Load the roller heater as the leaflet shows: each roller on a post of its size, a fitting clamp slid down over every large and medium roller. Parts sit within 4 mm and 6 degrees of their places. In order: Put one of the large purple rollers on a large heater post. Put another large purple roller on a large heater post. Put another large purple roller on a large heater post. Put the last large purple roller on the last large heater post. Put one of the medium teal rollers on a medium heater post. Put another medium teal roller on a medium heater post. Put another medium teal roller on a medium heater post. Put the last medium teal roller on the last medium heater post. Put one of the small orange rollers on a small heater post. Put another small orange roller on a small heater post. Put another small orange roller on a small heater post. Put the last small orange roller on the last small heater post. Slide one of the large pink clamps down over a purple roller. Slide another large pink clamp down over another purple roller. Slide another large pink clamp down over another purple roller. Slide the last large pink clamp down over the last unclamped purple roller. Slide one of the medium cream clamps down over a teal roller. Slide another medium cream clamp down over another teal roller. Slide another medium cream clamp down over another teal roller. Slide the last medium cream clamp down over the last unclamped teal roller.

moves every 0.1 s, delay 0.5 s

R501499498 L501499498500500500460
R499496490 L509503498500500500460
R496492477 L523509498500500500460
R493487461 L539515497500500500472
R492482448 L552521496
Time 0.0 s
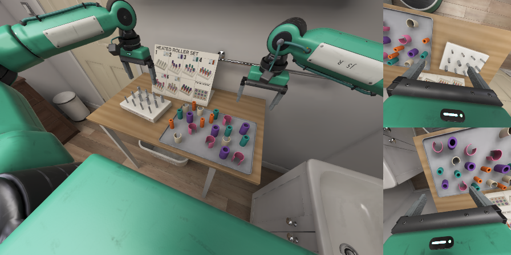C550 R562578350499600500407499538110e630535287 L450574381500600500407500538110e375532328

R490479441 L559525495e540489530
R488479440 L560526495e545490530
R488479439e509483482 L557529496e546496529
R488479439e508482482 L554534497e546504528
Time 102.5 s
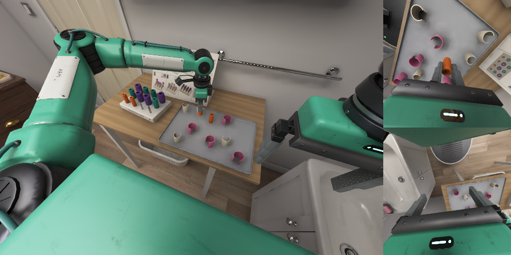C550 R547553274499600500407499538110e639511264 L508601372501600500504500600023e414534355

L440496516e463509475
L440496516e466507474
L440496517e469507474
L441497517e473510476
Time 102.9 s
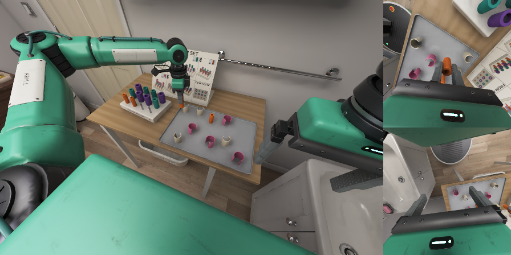C550 R548553274499600500407499538110e639511264 L486598378501600499504501600023e398535348

L443500516e477510478
L448504514e482508481
L462507510
L478510505
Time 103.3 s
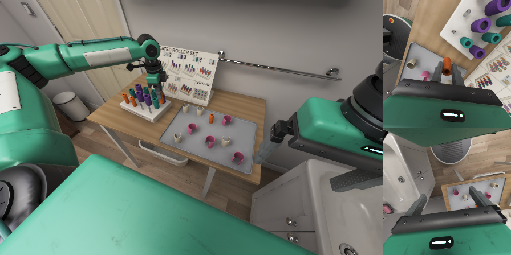C550 R548553274499600500407499538110e639511264 L460597386501600500504500600023e381540336

L491507502
hold
hold
hold
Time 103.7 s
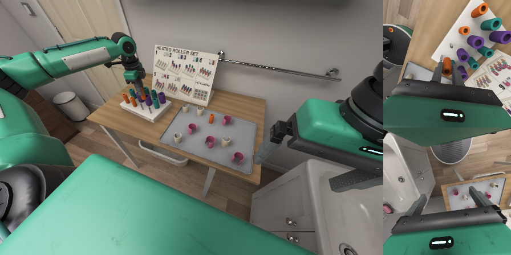C550 R548553274499600500407499538110e639511264 L436598393501600500504500600023e371544326

hold
hold
L502498498
hold
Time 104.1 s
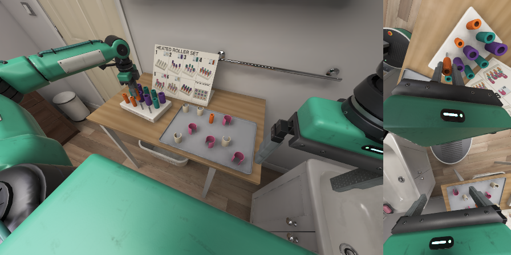C550 R548553274499600500407499538110e639511264 L430600395500600500504500600023e369545324

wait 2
L500504499
L500510499
L501512499
L501511499
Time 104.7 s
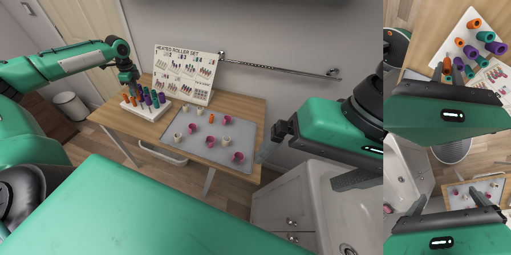C550 R548553274499600500407499538110e639511264 L430600394500600500504500600023e369545324

L501511499
L500513499
L500518499
L500523499
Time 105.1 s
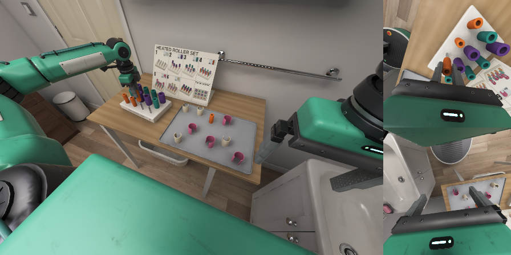C550 R548553274499600500407499538110e639511264 L430604395500600500504500600023e369546324

L501523499
L501519499
L501510499
hold
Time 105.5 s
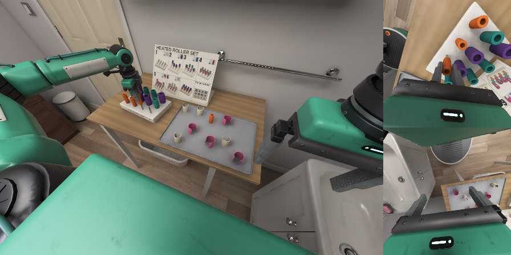C550 R548553274499600500407499538110e639511264 L430609395500600500504500600023e369547325

hold
hold
L500500499500500500511
hold
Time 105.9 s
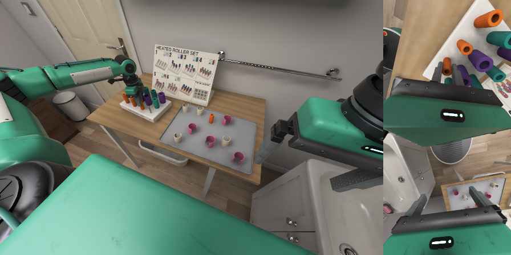C550 R548553274499600500407499538110e639511264 L430619395500600500504500600023e370549325

hold
L501498498
L501489498
L500473498e500492499
L510464497
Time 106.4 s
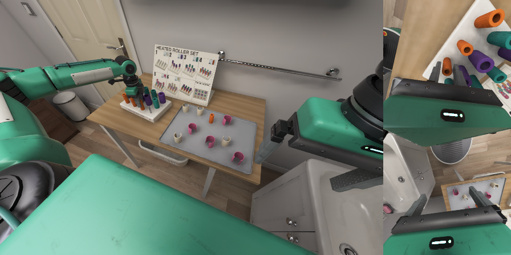C550 R548553274499600500407499538110e639511264 L430619395500600500504500600034e370549325

L528466494
L545478491
L556490489
L560498488e531488529
